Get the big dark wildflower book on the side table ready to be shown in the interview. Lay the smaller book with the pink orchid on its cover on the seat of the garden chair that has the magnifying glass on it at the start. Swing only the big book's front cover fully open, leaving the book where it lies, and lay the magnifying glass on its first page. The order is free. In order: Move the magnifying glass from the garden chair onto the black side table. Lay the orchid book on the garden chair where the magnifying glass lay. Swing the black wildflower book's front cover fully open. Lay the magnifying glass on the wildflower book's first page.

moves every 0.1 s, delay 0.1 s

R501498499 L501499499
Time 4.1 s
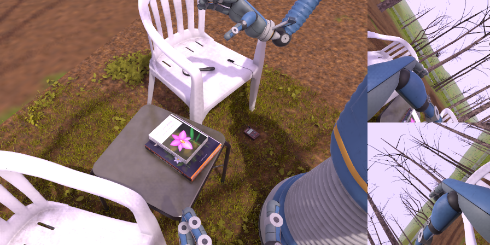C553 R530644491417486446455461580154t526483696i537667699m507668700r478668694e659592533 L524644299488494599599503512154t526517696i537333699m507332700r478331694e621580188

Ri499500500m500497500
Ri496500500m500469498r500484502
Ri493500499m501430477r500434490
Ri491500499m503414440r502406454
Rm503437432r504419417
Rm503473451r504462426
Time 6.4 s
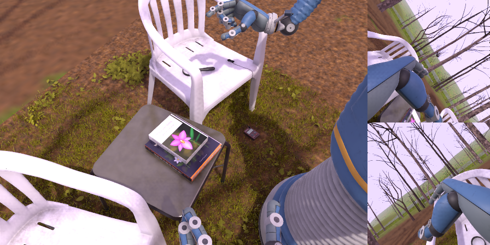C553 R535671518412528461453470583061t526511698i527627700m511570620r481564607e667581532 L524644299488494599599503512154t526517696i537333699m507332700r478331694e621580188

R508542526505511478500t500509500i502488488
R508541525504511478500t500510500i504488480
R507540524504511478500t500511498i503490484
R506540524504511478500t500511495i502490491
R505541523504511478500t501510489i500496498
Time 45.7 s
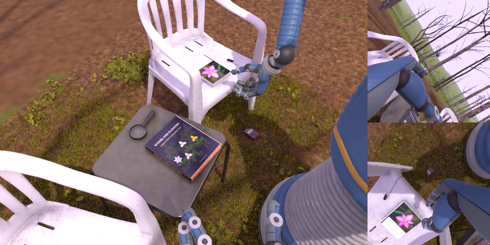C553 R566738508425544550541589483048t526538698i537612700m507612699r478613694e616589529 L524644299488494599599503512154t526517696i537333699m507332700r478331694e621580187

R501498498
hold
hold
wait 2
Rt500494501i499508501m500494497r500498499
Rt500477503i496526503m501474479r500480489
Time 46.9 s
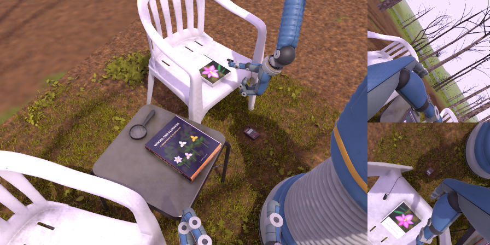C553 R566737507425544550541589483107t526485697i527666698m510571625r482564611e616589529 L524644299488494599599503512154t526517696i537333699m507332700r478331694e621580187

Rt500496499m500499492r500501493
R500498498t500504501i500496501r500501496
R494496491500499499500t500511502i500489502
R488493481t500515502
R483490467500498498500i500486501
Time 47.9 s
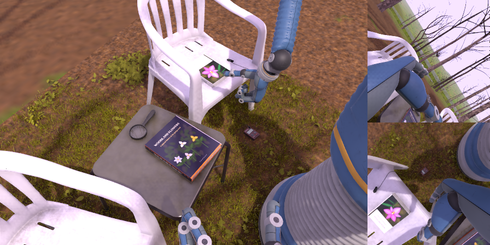C553 R558733485426551545550585484079t526499699i527638700m510570620r482565606e611597527 L524644299488494599599503512154t526517696i537333699m507332700r478331694e621580187

R492488445499496496500t500509500i500489500e484531488
R493489445499495496500t500510499i500489498
R493489444499495495500t500511500i501488492
R493490444499495495500t500511500i502489486
R491490444499495495500t500512500i503490481
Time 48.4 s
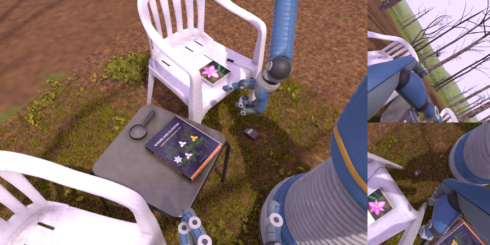C553 R555729461428558538558580487053t527515698i528618692m510570620r482565606e603609521 L524644299488494599599503512154t526517696i537333699m507332700r478331694e621580187

R491492445500495495500t500511500i501497491
R489494445500495495500t500510495i501497493e472539471
R486496446500496496500t501510489e471539467
R482500447499496496500t502511483e471537465
R477503451499496496500t502511487i500499499e470532463
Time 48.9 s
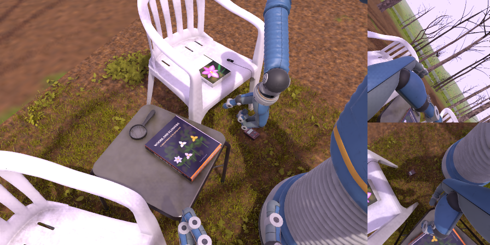C553 R550727437431564533565575490032t528533688i530612678m510570620r482565606e591624509 L524644299488494599599503512154t526517696i537333699m507332700r478331694e621580187

R472509459499496496500t501511499i501493498m500500497r500500497e473527466
R469514468499497497500t500500499i500501500m501500500r500500501e477521470
R470516480499497498500t500499496i500501500r500500501e484515478
R475514489t500495495i499504501m500500502
R485508496499498499500t501498496
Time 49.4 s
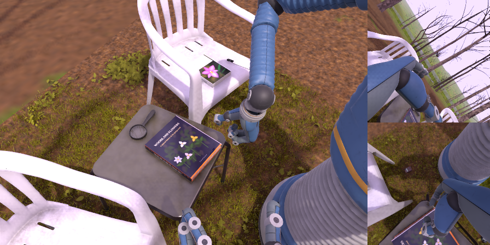C553 R537734424433568530570571493028t529537679i530611678m511570620r482565607e582633497 L524644299488494599599503512154t526517696i537333699m507332700r478331694e621580187

R494503499
Rt500501497
R501499500
hold
hold
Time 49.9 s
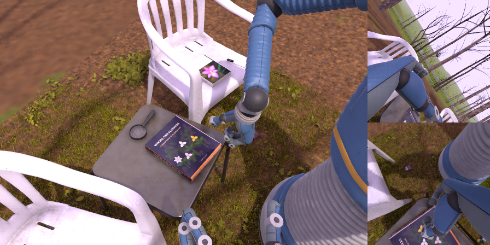C553 R536734423433569529570571493027t529538676i530612678m511570620r482565607e582633496 L524644299488494599599503512154t526517696i537333699m507332700r478331694e621580187

hold
R501499501
R500499501
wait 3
R498507503
R495517505
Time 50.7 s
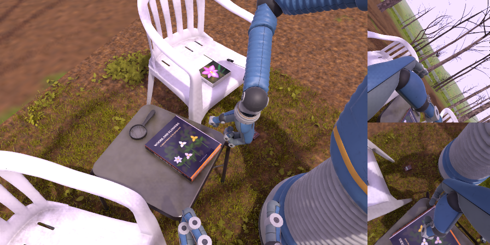C553 R535735424433569528570571493027t529538676i530612678m511570620r482565607e582633497 L524644299488494599599503512154t526517696i537333699m507332700r478331694e621580187

R493525507
R492527505
R491524500
R490520495
R491511492
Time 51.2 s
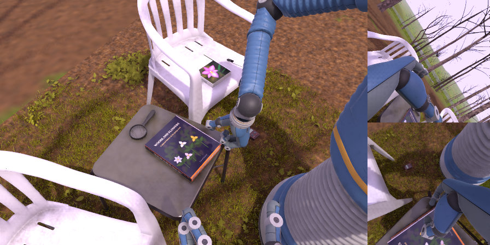C553 R532745426433568529570571494027t529538676i530612678m511570620r482565607e581637494 L524644299488494599599503512154t526517696i537333699m507332700r478331694e621580187

R493504491e497508491
R495499492
R496498495
R497495496
R498492498
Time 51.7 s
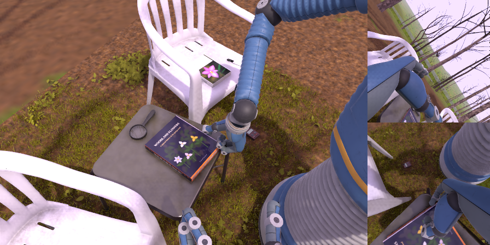C553 R529748423433569529570571494027t529538676i530612678m511570620r482565607e580639491 L524644299488494599599503512154t526517696i537333699m507332700r478331694e621580187

R499487498
R499482498
R499476497
R498471496
R496468495
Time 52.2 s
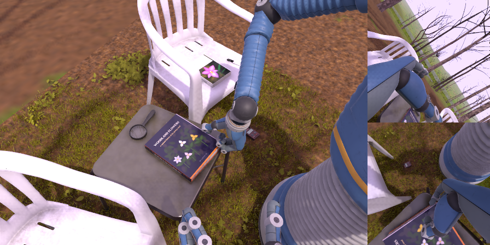C553 R528740422433569528570571494028t529538676i530613678m511570620r482565607e579636492 L524644299488494599599503512154t526517696i537333699m507332700r478331694e621580187

R495467494e494494499
R494468493
R493469491
R492469490
R491469488
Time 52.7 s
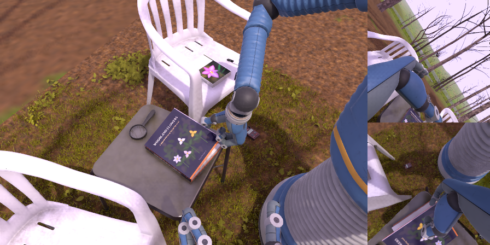C553 R526729419433569528570571494027t529538676i530612678m511570620r481565607e576632492 L524644299488494599599503512154t526517696i537333699m507332700r478331694e621580187

R490470487
R489471486
R489473486e487499487
R489476487e489501487
R493483491
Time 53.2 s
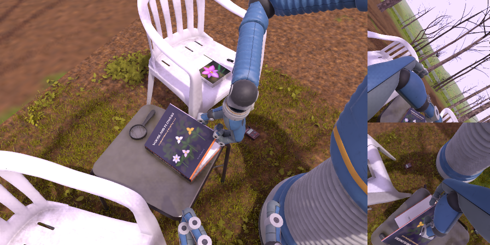C553 R522717414433569528570571493027t529538676i530612678m511570620r482565607e572630489 L524644299488494599599503512154t526517696i537333699m507332700r478331694e621580187

Ri500499499
hold
hold
R498495496503497500500
R494491490506493499500
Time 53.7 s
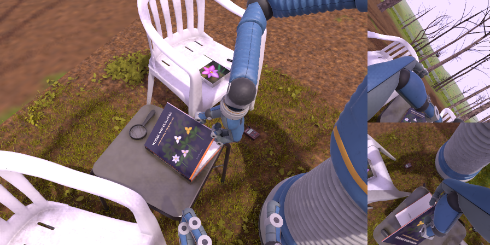C553 R520714412433569528570571494027t529538676i530612678m511570620r481565607e570630487 L524644299488494599599503512154t526517696i537333699m507332700r478331694e621580187

R490486483509489497500i500500501
R488483479511486495500e469495463
R486483476513485495500e463488457
R484484474514484495500e460481453
R484486473515484495500e461478450
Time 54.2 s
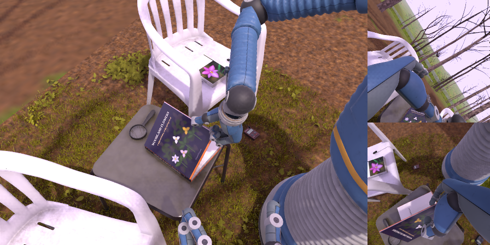C553 R516709404432568526573567517027t529538676i530612679m511570620r481565607e558627473 L524644299488494599599503512154t526517696i537333699m507332700r478331694e621580187

R483487472515484495500e463476449
R483489472515484495500e466476447
R483492472514484495500i500500499m500501500e469475446
R483494472514484495500e473476446
R483497473514483495500e476475445
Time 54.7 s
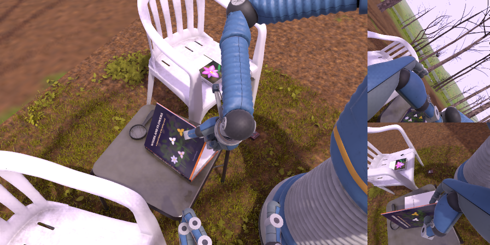C553 R508705392430568524569554548028t529538676i530612678m511570620r481565607e544617452 L524644299488494599599503512154t526517696i537333699m507332700r478331694e621580187

R484499474514483495500e479475445
R485501475514483495500e483476445
R487503478514484496500e487479447
R489506480514484496500e490480448
R490509483514484496500e493482449
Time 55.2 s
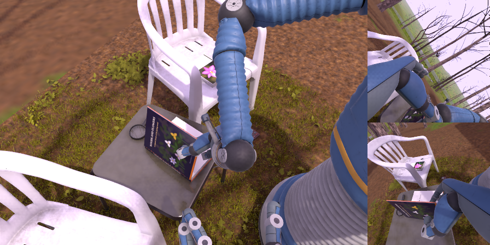C553 R501706380429567522555534576028t529538676i530612678m511570620r482565607e537607429 L524644299488493599599503512154t526517696i537333699m507332700r478331694e621580187

R491510485514483496500e495482449
R490509488514484495500e498484452
R489508490514484495500e500485454
R487508492514484495500m500499500e502488457
R486508492514483496500m500499501e504494462
